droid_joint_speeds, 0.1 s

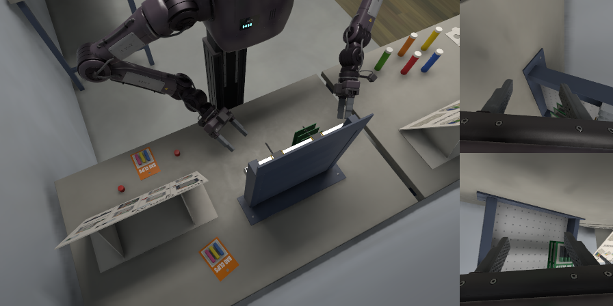R joints -23 68 -61 126 47 -3 15, 326 -160 890, 85 39 -36, -49 84 -23, 82. L joints 38 88 -94 126 16 -11 -29, 419 228 915, 71 -44 -55, 48 -28 83, 70. Torso joints 784. Base. Camera 770 -410 1828, -39 19 -90, 44 90 0

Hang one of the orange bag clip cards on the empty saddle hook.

[-0.09, 0.98, 0.04, 0.01, -0.26, 0.27, 0.50, 0.26, 0.00, 0.00, 0.00, 0.00, 0.00, 0.00, 0.00, 0.37, 0.000, 0.000, 0.000, 0.00]
